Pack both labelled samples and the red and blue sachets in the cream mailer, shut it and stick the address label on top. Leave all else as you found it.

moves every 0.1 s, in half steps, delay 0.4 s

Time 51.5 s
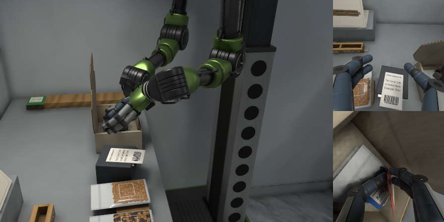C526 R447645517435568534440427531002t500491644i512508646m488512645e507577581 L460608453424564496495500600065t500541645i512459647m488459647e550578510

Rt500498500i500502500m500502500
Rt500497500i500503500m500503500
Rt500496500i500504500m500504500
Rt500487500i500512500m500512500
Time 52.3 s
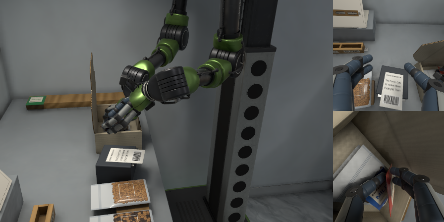C526 R447645517435568534440427531009t500487645i512512646m488515646e507577581 L460608453424564496495500600065t500541645i512459647m488459647e550578510

R525496489497500495500t500498500
R548488480495500488500t500498500
R558462479495500488500
R555432484494500490500
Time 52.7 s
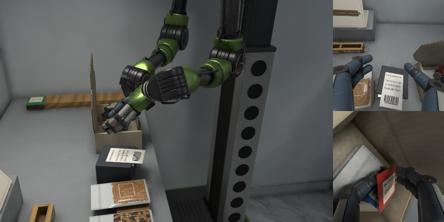C526 R447645517435568534440427531029t500476645i512523647m488523646e507577581 L460608453424564496495500600065t500541645i512459647m488459647e550578510

R543406502493498496500
R527396525489496502500
R504404563482492508500
R485420597473488512500
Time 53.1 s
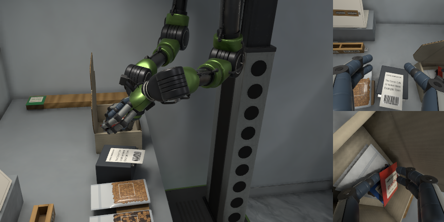C526 R451644515437570533438429533032t500475645i512524647m488523647e508577581 L460608453424564496495500600065t500541645i512459647m488459647e550578510

R470432627463486516500t500501500
R463440641459484519500
R459442649454488520500
R460444651450494519500
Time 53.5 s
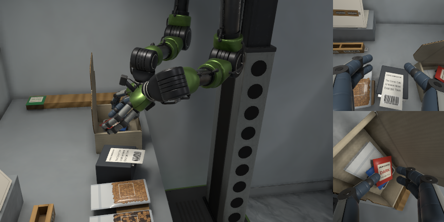C526 R457631515438573528435432535032t500474645i512524647m488523647e511578588 L460608453424564496495500600065t500541645i512459647m488459647e550578510

R463444647445506514500
R466444644440516511500
R468446634437524506500
R472450627438530502500
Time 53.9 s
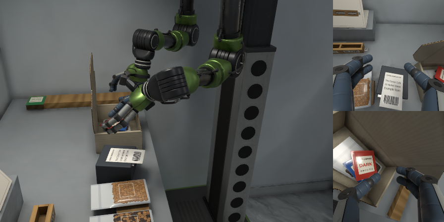C526 R453621532432573510437435543031t500475645i512524647m488523647e522579613 L460608453424564496495500600065t500541645i512459647m488459647e550578510

R477456608446530502500
R483468572463522501500
hold
hold
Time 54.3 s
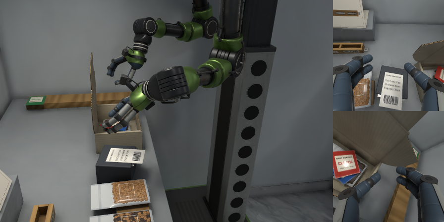C526 R446612557428568489442450564031t500475645i512524647m488523647e546573625 L460608454424564496495500600065t500541645i512459647m488459647e550578510

hold
hold
hold
B498501500
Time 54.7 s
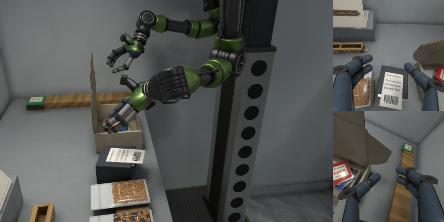C526 R443606570426565482452467581031t500475645i512524647m488523647e560569614 L460608453424564496495500600065t500541645i512459647m488459647e550578510

B488506498
B474513495
B461519492
B453523490
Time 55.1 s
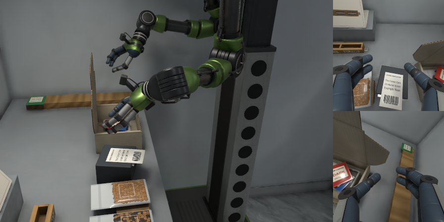C526 R443606570426564482452468582031t500475645i512524647m488523647e560569613 L460608453424564496495500600065t500541645i512459647m488459647e550578510

B450525490
B454523491
B464517493
B479510495
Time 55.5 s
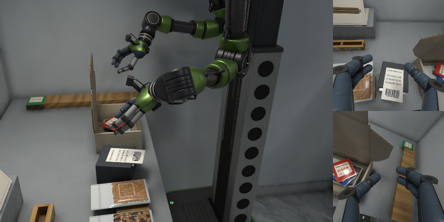C526 R448607570426565483453468582031t500475645i512524647m488523647e571569611 L465608453424565497496500600065t500541645i512459647m488459647e560578508

hold
hold
hold
hold
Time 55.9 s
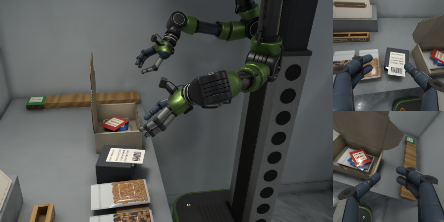C526 R476605566424564485456467584031t500475645i512524647m488523647e593569605 L488607449423564499499500600065t500541645i512459647m488459647e579578502

hold
hold
hold
hold
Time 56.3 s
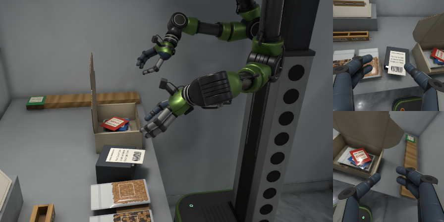C526 R475606567425564485456468584031t500475645i512524647m488523647e594569605 L487608449424565499499500600065t500541645i512459647m488459647e580578502

hold
R456500508491498496500t500496500i500504500m500504500 L461496521500506500500
R416496512483496493500t500488500i500512500m500512500 L427492539500512500500
R381494518475494491500t500484500i500516500m500517500 L396488553500518500500
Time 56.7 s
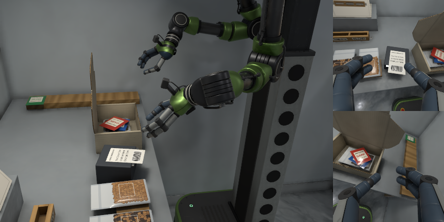C526 R476606567425564485456468584031t500475645i512524647m488523647e595569605 L488608449423564499499500600065t500541645i512459647m488459647e580578502

R366492521474492489500t500487500 L381486559500520500500
R359492522472490488500i500508500m500508500 L376486562500520500500
R359492524472490488500 L375486566500520500500
R361492524474490489500 L378486564502522502500
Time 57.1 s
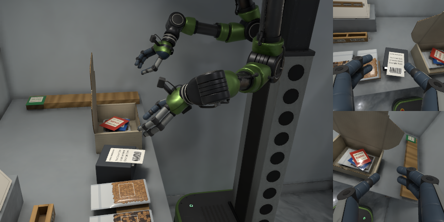C526 R472606567426565483455471584038t500472645i512527647m488527647e590571602 L484608451424564501501500600065t500541645i512459647m488459647e580579500

R366492519476490489500 L383488559502522502500
R379494505481486492500 L391492546502524502500
R394498488487482495500 L404500535500524500500
R420506470493482497500 L424510534500520500500
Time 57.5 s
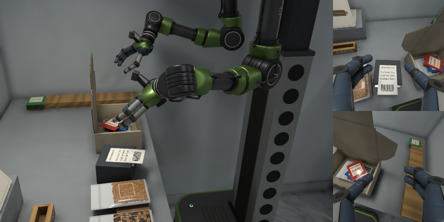C526 R451605570431566470450486585064t500459645i512540647m488540647e566579596 L466606460425565509512500599065t500541645i512459647m488459647e574580491

R445514459496484499500 L446518539500516500500
R471522450 L465524546
R490528445 L478528553
R503530442500498500500 L484528552
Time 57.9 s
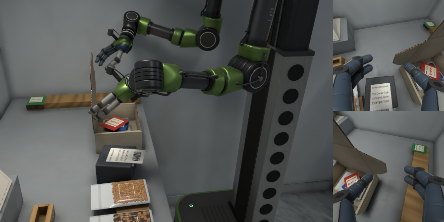C526 R431605571437565458443499582064t500459645i512540647m488540647e542579598 L448605468426565518523500597065t500541645i512459647m488459647e561579483

R507530442 L487526546
R506524458 L492518533
hold
R502506490
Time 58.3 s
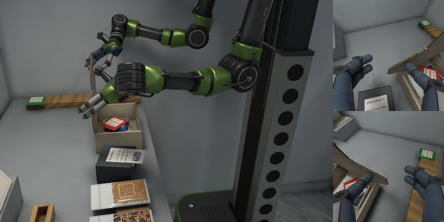C526 R424608564440564452438500578064t500459645i512540647m488540647e533578598 L440609475427565523530500595065t500541645i512459647m488459647e555578481

hold
hold
hold
hold
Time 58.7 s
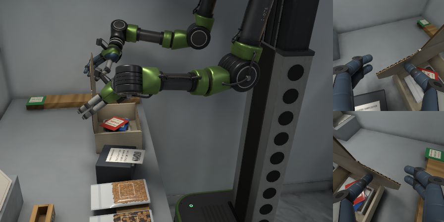C526 R424612557440565452438500578064t500459645i512540647m488540647e533578597 L439612480427565523530500595065t500541645i512459647m488459647e555578482

R502498500
R504496501
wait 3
L502500500
hold
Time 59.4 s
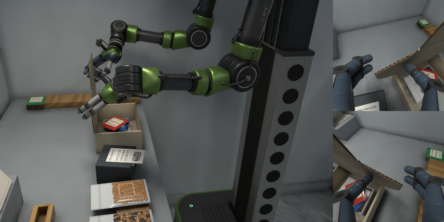C526 R424612556440565452438500578064t500459645i512540647m488540647e533578597 L438612481427565523530500595065t500541645i512459647m488459647e555578482

hold
R504498501t500504500i500496500m500496500 L504498501t500496500i500504500m500504500
Rt500505500i500495500m500495500 L506496499t500495500i500505500m500505500
R507496503t500505500i500495500m500495500 L508496500t500495500
R507496503t500505500i500495500m500495500 L508496500t500495500i500505500m500505500
R507496503t500505500i500495500m500495500 L508496500t500495500i500505500m500505500
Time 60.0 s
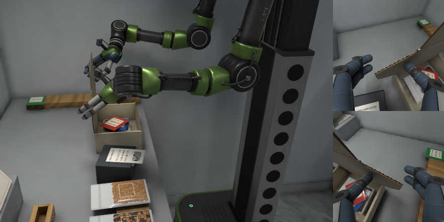C526 R425612556440565452438500578064t500459645i512540647m488540647e533578597 L438612481427565523530500595065t500541645i512459647m488459647e555578482

R507496503t500505500i500495500m500495500 L508496500t500495500i500505500m500505500
R507496503t500505500i500495500m500495500 L508496500t500495500i500505500m500505500
R507496503t500505500i500495500m500495500 L508496500t500495500i500505500m500505500
R508496502t500505500i500495500m500495500 L508496502t500495500i500505500m500505500
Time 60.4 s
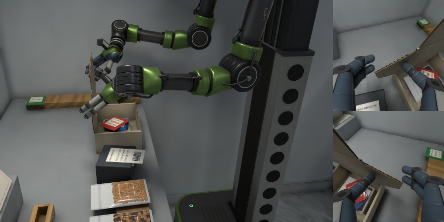C526 R425612556440565452438500578053t500465645i512535647m488535647e534578597 L439612481427565523530500595054t500536645i512465647m488465647e555578482

R508496502t500505500i500494500m500495500 L510496502t500495500i500506500m500506500
R510496502t500505500i500494500m500494500 L510496502t500495500i500505500m500505500
Rt500505500i500494500m500494500 Lt500495500i500505500m500506500
R510498502t500505500i500494500m500499500 L508498502500498500500t500495500i500505500m500501500
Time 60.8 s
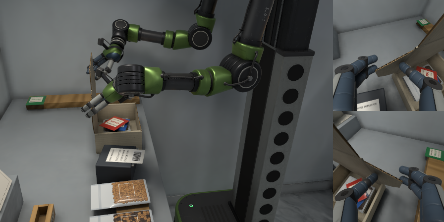C526 R426611557440565452438500578041t500470646i512529647m488529647e535579597 L440611481427565523530500595042t500530645i512470647m488470647e556579483

R508498502500502500500t500500499i500494500 L508498502t500495500i500506500
R508498502t500499500i500494500 L508498502t500501500i500505500
R508498500i500494500m500501499 L508498502500498502500i500506500
R508498500500502500500i500494500 L507498503500496502500i500506500
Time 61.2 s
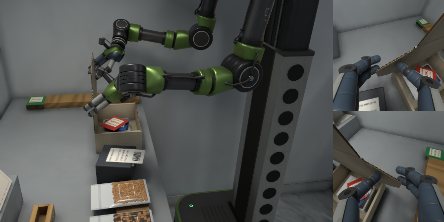C526 R427611557440565452438500578031t500476646i512522647m488524647e536579597 L441611481427565523530500595031t500524645i512476647m488475647e557579483

R508498500i500494500 L507498503i500506500
R508498500500504500500i500494500 L507498503i500506500
R508498500i500494500 L507498503500498500500i500506500
R508498500i500494500 L507498503i500506500
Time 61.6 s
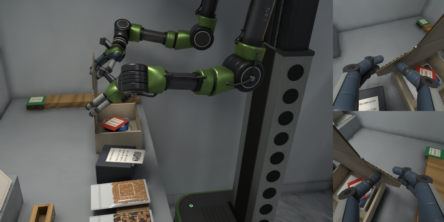C526 R428611557440565453438500579028t500476645i512517647m488525647e537579597 L442611481427565522529500596028t500523645i512482647m488474647e558579483

Ri500494500 L507498503500498500500i500506500
R506498501500502502500t500507498i500496498m500495499 Li500506500
Rt500512496i500494496m500491498 L504498501500498500500t500493498i500504497m500507498
Lt500489496i500506496m500510497
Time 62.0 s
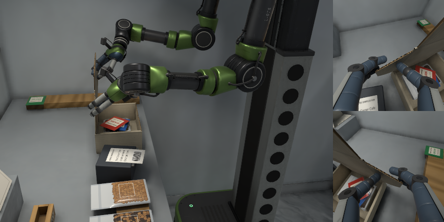C526 R429611557439565454440500580025t500475646i512509647m488527646e538579597 L443611481426564521528500596026t500525645i512489647m488474647e560579484

Rt500509497i500495497m500491498
Rt500508497i500494497m500490497 Lt500491498i500505498m500509498
Rt500509497i500492496m500490497 Lt500492498i500506498m500510498
Rt500510496i500490495m500490497 Lt500490497i500508497m500511497
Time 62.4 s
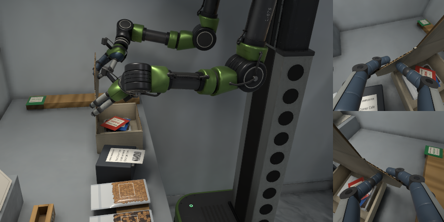C526 R429611557439564454440500580018t500479644i512504645m488525646e539579597 L443611482426564521527500596022t500524645i512495647m488474647e560579484

Rt500512495i500489494m500490497 Lt500489495i500509495m500511496
Rt500512495i500488493 Lt500487494i500510494m500511496
Rt500515494i500485492m500488496 Lt500486494i500512493m500511496
Rt500514495
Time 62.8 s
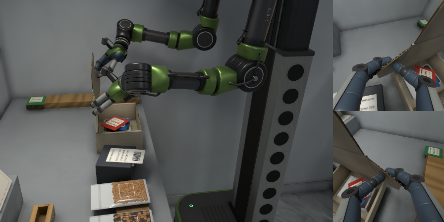C526 R429611557439564454440500580008t500485642i512502644m488519645e540579597 L443611482426564521527500596009t500516643i512498644m488481646e560579484

Ri500485492 Lt500485495i500514493m500511497
Rt500514495i500484492m500491497
Li500515492
Rt500515494i500483491m500491497 Lt500485494i500516491m500511496
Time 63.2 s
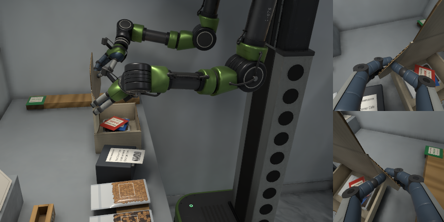C526 R429611557439564454440500580005t500486642i512501644m488516644e539579597 L443611482426565521527500596005t500514642i512500644m488485645e560579484

L502498498
hold
Rt500516494i500482490m500491497 Lt500484493i500517491
R506500499500506500500 L506498503500494500500
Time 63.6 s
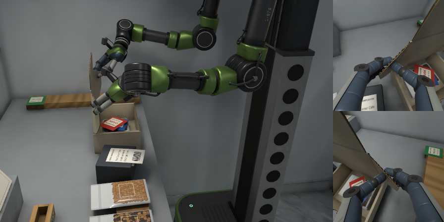C526 R429611557439564454440500580003t500487643i512500645m488514644e539579597 L443611482426565521527500596003t500513643i512500644m488486645e560579484

R515500495500512500500 L513498509500488500500
R522500492500518500500t500516493i500481488m500490496 L517498516500482500500
R529500489502522500500 L523498521500478500500t500483493i500518489
R531498486500524500500t500516493i500479487m500490496 L524498525500476502500
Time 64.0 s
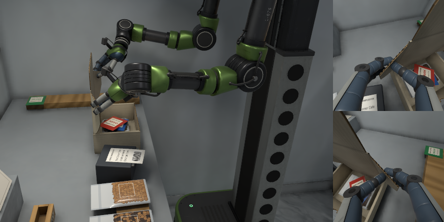C526 R429611557439564454440500580002t500487643i512499645m488513644e539579597 L443611482426565521527500596002t500514643i512501644m488487645e560579484

R532498482500528500500 L523498529500472502500
R531498477500530500500 L518498532500470502500t500486494i500520487
R530500471500532500500 L516498536500468500500
R526500468500534500500t500514494i500477486m500494498 L513498537500466500500t500488495i500523486m500508497
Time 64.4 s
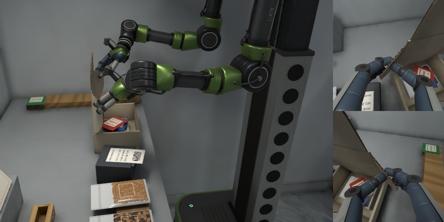C526 R432611556435564460447500585000t500489643i512500645m488512644e544580597 L445611483425565514519500598000t500512642i512501645m488488645e565580486

R525498466500536500500 L511498539500464500500
R521498463500536502500i500475484m500497499 L509498540500464502500i500524485m500504499
R520500461500534502500 L504498542500464502500
R519502463499534504500i500473483m500500501 L505500540499466504500t500486494i500525484m500500501
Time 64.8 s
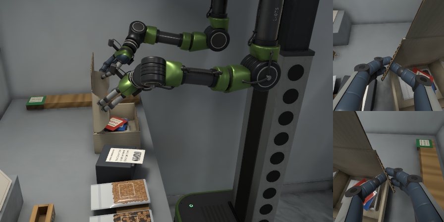C526 R435611554430565469460500591000t500490643i512501645m488509643e553580597 L448611487424565504505500600000t500510642i512499645m488490644e573580489

R521504465499532504500i500474484 L507502538499468504500
R530510473498526510500t500513494i500475485m500495497 L518508536498474510500t500487494i500525484m500506497
R542518484499516516500i500476486 L531518530495484517500
R552528494497506524500 L546526525494494523500
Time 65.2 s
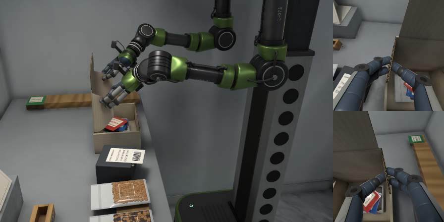C526 R438611549425565485481500598000t500489643i512502646m488507643e559580599 L449611492425565487483500598000t500511643i512498646m488494643e579579489

R559538501499498528500i500474485m500498499 L555536519491500527500i500525485m500503499
R560544503498494530500 L558542515490506529500
R556550507500492531500 L554548514490508529500
R549552507499492528500 L549550509491510527500i500526484m500501499
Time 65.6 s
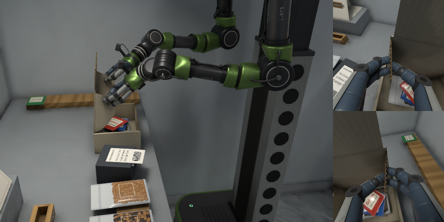C526 R442612547420560496495501600000t500488644i512504646m488504641e563579602 L451612496424560475469500595000t500511644i512496646m488496642e584579488

R543552508499490526500 L544550506491510525500
R537552509499490524500 L538550505491510525500
R531552508499488524500 L532550504492510523500m500499500
R527552509499488524500 L528550501491510525500
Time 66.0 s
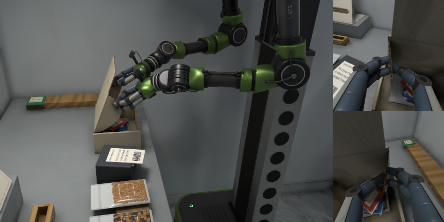C526 R450617548411546494493501600000t500488644i512504647m488503640e572577608 L459617498415546474470499595000t500512644i512496646m488497642e595577486

R523554508499488526500 L525552499491512525500t500487494m500502499
R519554510499490528500t500513494i500473483 L521552496490512529500
R514554511496490532500 L518552493492510531500i500528483
R510544512497492528500t500514494i500471482m500499500 L516542493493508527500i500529482
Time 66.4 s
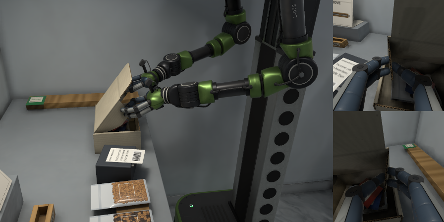C526 R455623549407535490489501599000t500488644i512504647m488503640e576575611 L464623499409535476474499597000t500512644i512496646m488497641e600575485

R506530509 L509528496494504519500
R503514505500498510500 L504512499
hold
hold
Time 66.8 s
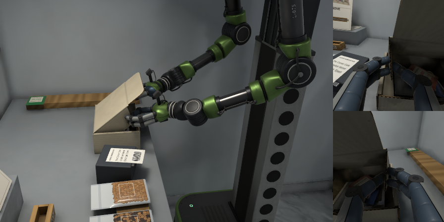C526 R458631550404521484484501599000t500488644i512503646m488503640e576576609 L468631498404521480480499598000t500512644i512496645m488498641e599576486

hold
hold
Rt500514494i500472482m500497499 Lt500493497i500515492m500501499
Lt500501500i500501500m500501500
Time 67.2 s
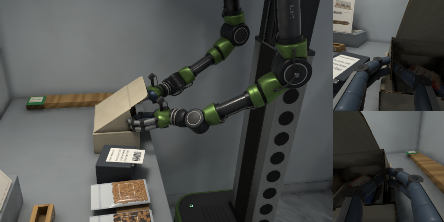C526 R459634552402512482482501598000t500488644i512502645m488503641e574576607 L469634497403512481481499598000t500513644i512498645m488498641e596576487

Lt500501500i500499500m500498500
Lt500502500i500497500m500497500
Lt500503500i500498499m500496500
Lt500508500i500489499m500490502
Lt500512501i500482499m500483504
Lt500509501i500478500m500481505
